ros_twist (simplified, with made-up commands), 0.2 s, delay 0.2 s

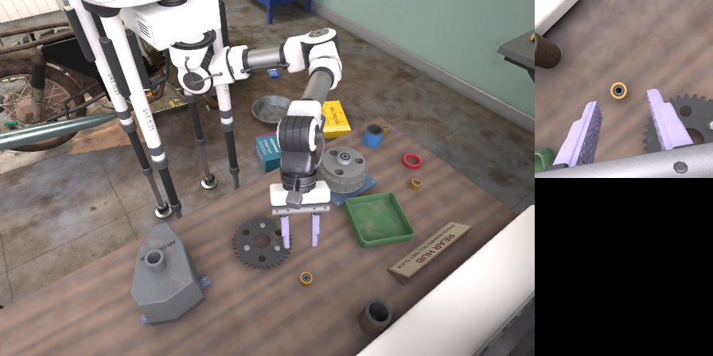R 808 -143 149, 38 -27 -88, -61 -79 -3, 46. Base. Camera 1015 -418 740, -49 43 -76, 67 75 0

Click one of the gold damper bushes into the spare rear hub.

twist: {linear: {x: 0.063, y: 0.009, z: -0.052}, angular: {x: -0.11, y: -0.15, z: 0.55}}
gripper: {position: 0.046}
cmd_vel: {linear: {x: 0.000, y: 0.000}, angular: {z: 0.00}}
